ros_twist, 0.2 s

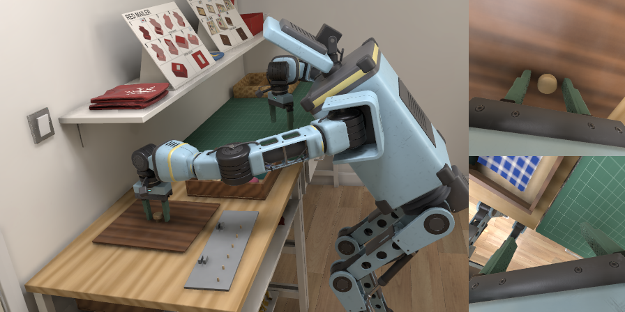R 367 -182 159, 1 1 -100, 71 -71 0, 110. L 670 366 31, 1 -1 -100, 100 -3 1, 54. Base. Camera -38 1553 749, 31 -87 -37, -95 -29 -11

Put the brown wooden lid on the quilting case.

right_twist: {linear: {x: 0.000, y: 0.000, z: 0.000}, angular: {x: 0.00, y: 0.00, z: 0.00}}
right_gripper: {position: 0.110}
left_twist: {linear: {x: -0.002, y: 0.000, z: -0.025}, angular: {x: 0.00, y: 0.00, z: 0.00}}
left_gripper: {position: 0.054}
cmd_vel: {linear: {x: 0.000, y: 0.000}, angular: {z: 0.00}}
